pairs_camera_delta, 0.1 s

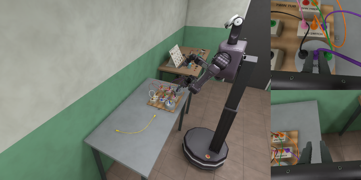R 556 -289 1872, -53 46 71, 52 -49 70, 19. L 526 -26 1801, -50 50 71, 52 -48 71, 11. Base. Camera 1095, -4 -83 -56

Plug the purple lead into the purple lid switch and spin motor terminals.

R: position x=+0 y=+0 z=+0 | L: position x=+0 y=+2 z=+1 rotation rx=+0.0 ry=+0.0 rz=-0.1 grip=-5 | base forward=+0 left=+0 turn_left=+0.0
